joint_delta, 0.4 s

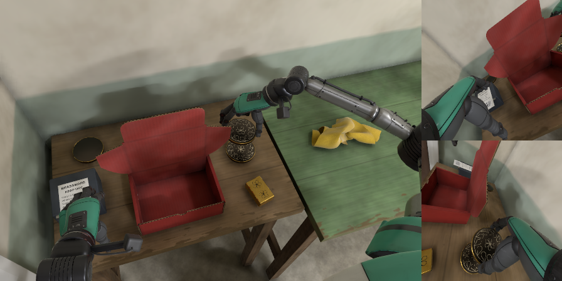R joints 61 76 -46 95 97 -60 -13, 547 -359 110, -4 13 -99, 89 45 2, 85, tips 15 -3 125, 24 98 126, 6 98 125, -10 42 56, -22 42 51. L joints 62 33 -35 103 54 -74 13, 599 81 169, 13 -19 -97, -83 52 -21, 96, tips 15 12 123, 21 -106 124, 4 -106 125, -13 -107 122, -28 -104 102. Torso joints 197. Base. Camera 276 137 851, 35 -45 -82, -76 -65 4

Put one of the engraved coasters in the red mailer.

R437691504750498626696485t501523501i499489502m500489500r500500500l501499500 L500499499498499501499500 B500500500
